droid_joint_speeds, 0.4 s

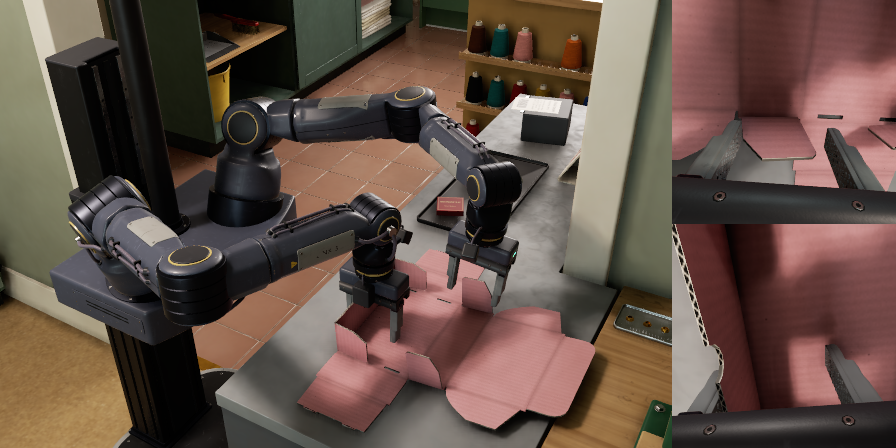R joints 17 74 67 91 -81 86 -21, 483 -34 15, -1 0 -100, 100 0 -1, 71. L joints 13 76 67 55 -77 96 -51, 604 109 44, -10 0 -100, -100 -2 10, 73. Torso joints 516. Base. Camera 1002 -901 888, -47 69 -55, 84 54 -4

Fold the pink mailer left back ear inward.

[0.00, 0.01, 0.00, 0.00, -0.01, -0.01, 0.00, 0.35, 0.13, -0.19, 0.10, 0.42, 0.11, 0.06, 0.26, 0.35, 0.004, 0.000, 0.000, 0.000]
